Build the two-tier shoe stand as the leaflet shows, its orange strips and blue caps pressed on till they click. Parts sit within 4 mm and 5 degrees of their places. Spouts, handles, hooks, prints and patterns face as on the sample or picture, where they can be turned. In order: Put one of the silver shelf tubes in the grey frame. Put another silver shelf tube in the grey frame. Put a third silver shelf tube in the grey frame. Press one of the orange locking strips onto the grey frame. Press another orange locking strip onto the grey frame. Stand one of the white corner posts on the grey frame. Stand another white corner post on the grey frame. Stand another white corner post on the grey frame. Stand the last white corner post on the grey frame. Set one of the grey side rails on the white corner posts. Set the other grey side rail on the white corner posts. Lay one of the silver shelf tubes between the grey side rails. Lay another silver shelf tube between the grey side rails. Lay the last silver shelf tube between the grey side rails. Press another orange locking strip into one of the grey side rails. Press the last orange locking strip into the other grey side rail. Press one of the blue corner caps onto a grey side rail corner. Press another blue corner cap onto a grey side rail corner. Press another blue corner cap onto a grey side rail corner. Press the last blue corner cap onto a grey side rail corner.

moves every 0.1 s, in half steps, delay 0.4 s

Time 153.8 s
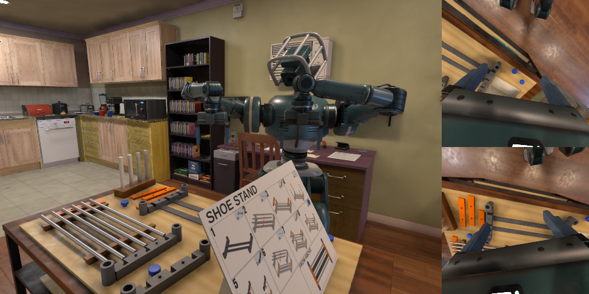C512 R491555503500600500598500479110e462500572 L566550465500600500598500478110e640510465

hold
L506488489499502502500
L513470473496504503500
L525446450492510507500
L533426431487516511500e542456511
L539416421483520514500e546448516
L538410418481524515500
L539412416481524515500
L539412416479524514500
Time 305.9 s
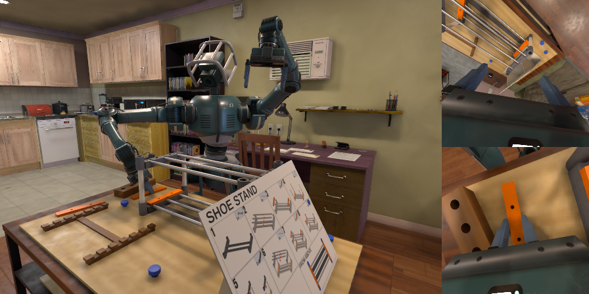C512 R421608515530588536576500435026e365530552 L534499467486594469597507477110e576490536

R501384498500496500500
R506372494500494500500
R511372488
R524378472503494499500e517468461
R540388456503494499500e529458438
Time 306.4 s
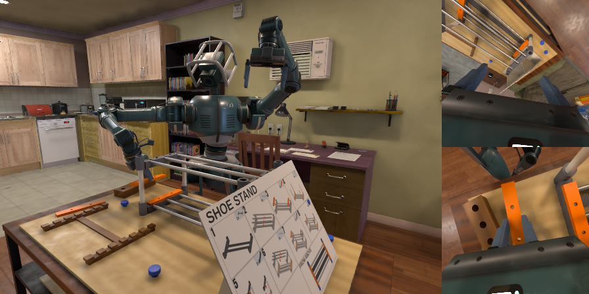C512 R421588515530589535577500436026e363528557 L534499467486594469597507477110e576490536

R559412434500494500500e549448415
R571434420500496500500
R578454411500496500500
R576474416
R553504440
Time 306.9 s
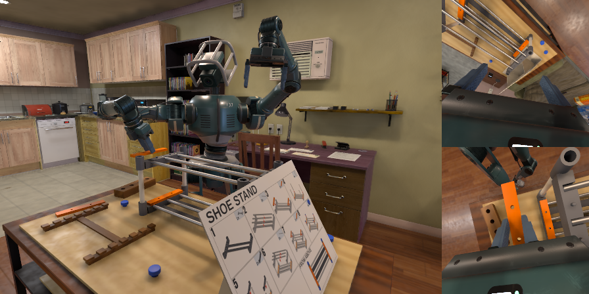C512 R429559506528589537580500440026e369519545 L534499467486594469597507478110e576490536

R529524468498500499500
R509526487
hold
hold
hold
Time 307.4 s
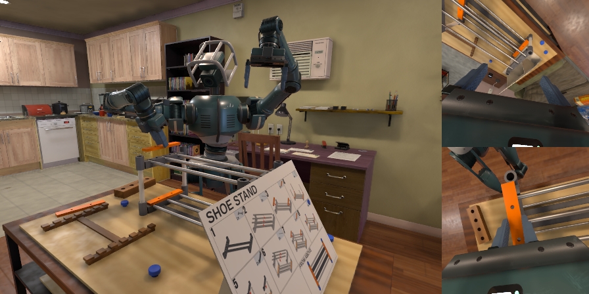C512 R444554488526589538581501441026e384513527 L534499467486594469597507477110e576490536

R499508502
R499518502
R499522502
R500520500
R500526500
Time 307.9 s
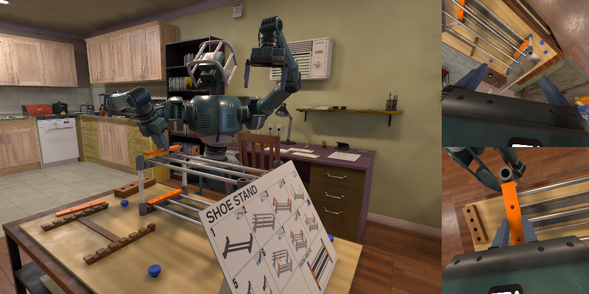C512 R444556488527589537581500441026e384514527 L534499467486594469597507477110e576490536

R500532500
R500536500
R500544500
R497544501
R497540501
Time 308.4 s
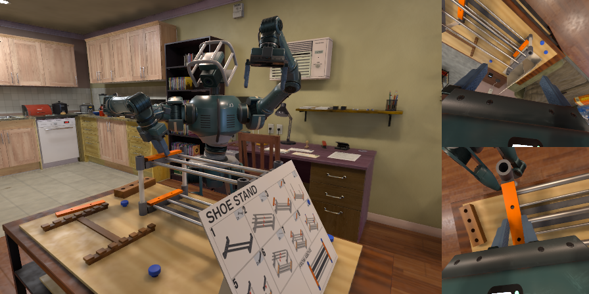C512 R445560488528589537581500441026e384516527 L534499467486594469597507477110e576490536

R496518500e499498502
R496498500e502490501
R498494499
hold
hold
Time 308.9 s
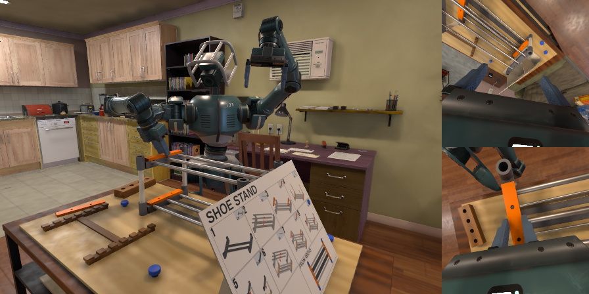C512 R445561488528589537581500441026e384516527 L534499468486594469597507478110e576490536

R500494500
hold
hold
hold
R500502500
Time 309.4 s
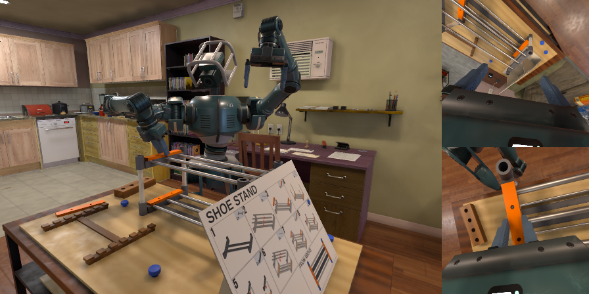C512 R444560488527589538581501441026e384515527 L534499467486594469597507477110e575490536

R500504500500500500515
R500504500
hold
hold
R499498497
R492476489
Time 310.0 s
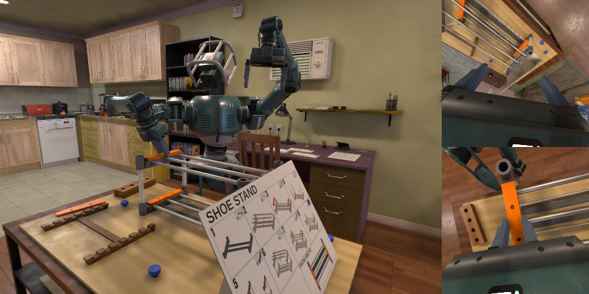C512 R444560488527589538581500441031e384515527 L534499467486594469597507477110e575490536

R482454483
R455460482496500503500
R427484483493502508500
R398508486488504514500
R384522487484504516500e458506543
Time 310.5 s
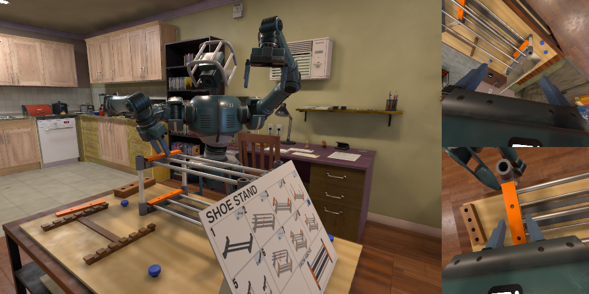C512 R443557486527589538581500441041e385514526 L534499467486594469597507477110e576490536

R379530488481504519500e457504549
R379532488480506521500
R379534488477506522500
R383534489477506522500
R383538489477506522500
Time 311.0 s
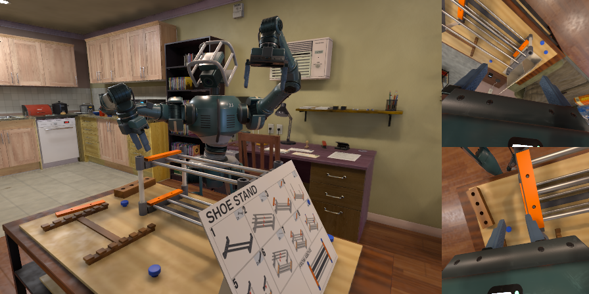C512 R421556482519594528579502439041e376514535 L534499467486594469597507477110e576489536

R385544490477508522500
R388556489477508522500
R401568489478506520500
R419586490478506520500
R443600492479506518500
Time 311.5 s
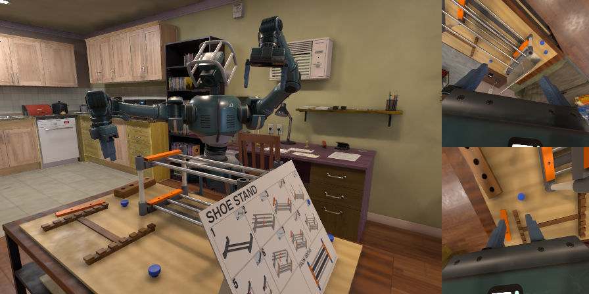C512 R390565479502600507575503434041e367520548 L534499467486594469597507477110e576490536

R466610495481504515500
R483610498485504510500
R494588499491502504500
R499560497
R501530498
